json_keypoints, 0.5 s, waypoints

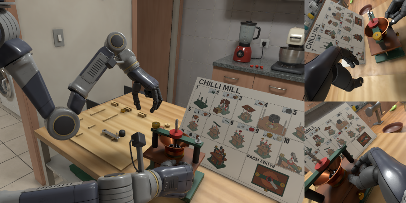R 512 -36 988, 44 80 -41, 88 -48 1, 0, tips 19 34 124, 17 55 124, 6 44 73, -10 40 64, -21 40 58. L 489 192 1062, 0 0 -100, -83 56 0, 34, tips 15 -23 124, 23 -71 125, 6 -71 125, -10 -40 66, -21 -39 60. Base. Camera 270 -473 1392, 31 86 -40, 94 -33 3
{"right": {"points": [459.1, -132.0, 1036.8, 503.0, -31.2, 987.5, 520.6, -40.8, 987.7], "thumb": [18.6, 34.4, 123.8], "index": [17.3, 54.9, 123.7], "middle": [6.3, 43.8, 72.8], "ring": [-9.7, 40.1, 64.4], "little": [-21.5, 39.5, 58.4]}, "left": {"points": [488.3, 192.4, 1182.0, 466.3, 206.8, 1061.9, 510.8, 176.8, 1062.1], "thumb": [15.4, -22.6, 124.4], "index": [23.5, -71.3, 125.2], "middle": [6.3, -71.2, 125.5], "ring": [-9.9, -40.3, 65.7], "little": [-21.3, -39.3, 59.7]}, "base": [0.0, 0.0, 0.000]}

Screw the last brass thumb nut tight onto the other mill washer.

{"right": {"points": [460.9, -130.0, 1028.4, 501.8, -28.7, 977.3, 522.3, -39.7, 977.3], "thumb": [15.5, 33.3, 124.0], "index": [15.4, 60.0, 125.3], "middle": [6.3, 43.8, 72.9], "ring": [-9.8, 40.5, 64.0], "little": [-21.3, 39.5, 58.5]}, "left": {"points": [496.1, 305.6, 1142.0, 476.6, 323.9, 1022.0, 516.1, 287.2, 1022.1], "thumb": [15.4, -22.4, 124.4], "index": [23.4, -71.4, 125.2], "middle": [6.3, -71.8, 125.5], "ring": [-9.9, -40.4, 65.5], "little": [-21.2, -39.4, 59.3]}, "base": [0.1, -0.1, 0.000]}
